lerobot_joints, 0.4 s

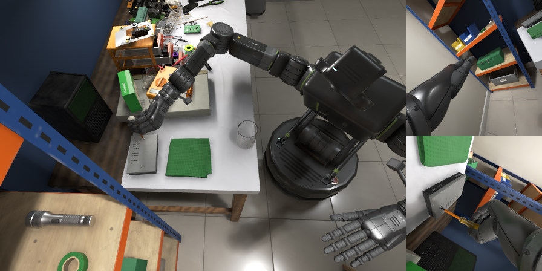R joints 151 66 -112 91 64 -34 -43, 760 -438 885, 76 -58 -31, 57 81 -11, 14, tips 16 31 124, 20 59 125, 4 60 124, -12 59 121, -27 58 110. L joints 138 74 -75 128 78 -64 42, 558 227 879, 39 -14 -91, -85 31 -42, 30, tips 56 -104 75, 27 -144 97, 5 -154 101, -18 -145 98, -39 -121 88. Torso joints 21. Camera 847 73 1530, -30 -42 -86, -74 67 -7
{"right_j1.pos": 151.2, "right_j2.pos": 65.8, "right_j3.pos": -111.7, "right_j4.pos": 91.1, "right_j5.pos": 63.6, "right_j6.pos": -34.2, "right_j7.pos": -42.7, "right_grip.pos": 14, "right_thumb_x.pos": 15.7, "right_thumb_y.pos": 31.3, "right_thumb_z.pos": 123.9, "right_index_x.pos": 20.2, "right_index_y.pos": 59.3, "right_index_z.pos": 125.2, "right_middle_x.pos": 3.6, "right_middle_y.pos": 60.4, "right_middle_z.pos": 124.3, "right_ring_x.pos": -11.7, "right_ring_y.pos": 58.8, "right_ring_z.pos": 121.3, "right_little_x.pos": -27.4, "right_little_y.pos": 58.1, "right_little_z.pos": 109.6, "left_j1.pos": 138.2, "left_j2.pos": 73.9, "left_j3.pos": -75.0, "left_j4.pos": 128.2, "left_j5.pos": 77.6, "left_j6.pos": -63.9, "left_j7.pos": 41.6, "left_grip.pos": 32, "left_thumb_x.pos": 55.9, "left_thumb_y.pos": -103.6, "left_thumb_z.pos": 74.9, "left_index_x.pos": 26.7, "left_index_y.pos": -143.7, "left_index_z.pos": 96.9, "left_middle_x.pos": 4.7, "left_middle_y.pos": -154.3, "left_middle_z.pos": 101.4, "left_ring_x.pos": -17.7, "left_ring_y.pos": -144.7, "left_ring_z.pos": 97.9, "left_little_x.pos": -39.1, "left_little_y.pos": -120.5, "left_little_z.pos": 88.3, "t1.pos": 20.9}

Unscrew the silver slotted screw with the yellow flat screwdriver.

{"right_j1.pos": 150.6, "right_j2.pos": 64.3, "right_j3.pos": -110.9, "right_j4.pos": 92.2, "right_j5.pos": 55.8, "right_j6.pos": -39.3, "right_j7.pos": -33.2, "right_grip.pos": 0, "right_thumb_x.pos": 21.3, "right_thumb_y.pos": 74.6, "right_thumb_z.pos": 100.1, "right_index_x.pos": 19.4, "right_index_y.pos": 31.3, "right_index_z.pos": 110.9, "right_middle_x.pos": 4.1, "right_middle_y.pos": 50.9, "right_middle_z.pos": 120.2, "right_ring_x.pos": -11.1, "right_ring_y.pos": 53.4, "right_ring_z.pos": 119.1, "right_little_x.pos": -27.3, "right_little_y.pos": 58.0, "right_little_z.pos": 109.6, "left_j1.pos": 138.3, "left_j2.pos": 74.0, "left_j3.pos": -75.0, "left_j4.pos": 128.3, "left_j5.pos": 77.6, "left_j6.pos": -63.9, "left_j7.pos": 41.6, "left_grip.pos": 32, "left_thumb_x.pos": 55.5, "left_thumb_y.pos": -103.5, "left_thumb_z.pos": 74.2, "left_index_x.pos": 26.9, "left_index_y.pos": -143.6, "left_index_z.pos": 96.7, "left_middle_x.pos": 4.7, "left_middle_y.pos": -155.4, "left_middle_z.pos": 100.5, "left_ring_x.pos": -17.7, "left_ring_y.pos": -144.6, "left_ring_z.pos": 98.0, "left_little_x.pos": -39.6, "left_little_y.pos": -122.8, "left_little_z.pos": 85.2, "t1.pos": 20.9}
